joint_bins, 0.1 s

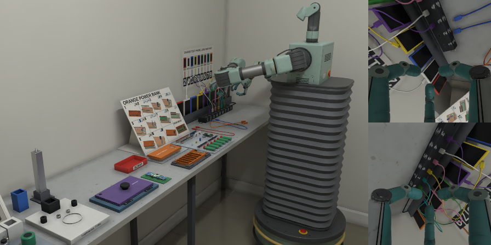R joints 50 31 -59 125 67 -125 110, 536 -132 175, 67 1 -75, 75 1 67, 31, tips 0 -23 132, 20 12 133, -20 12 132. L joints 73 24 -79 112 75 -115 119, 580 69 209, 64 0 -77, -77 -1 -64, 36, tips 0 26 133, 22 -13 132, -22 -13 132. Torso joints 385. Base. Camera -487 2041 679, 53 -80 -29, -84 -55 0

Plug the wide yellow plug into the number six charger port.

131 125 129 113 137 133 120 56 128 128 128 128 128 128 128 128 128 128 128 128 128 128 128 128 64 128 128 128 128 128 128 128 128 128 128 128 128 128
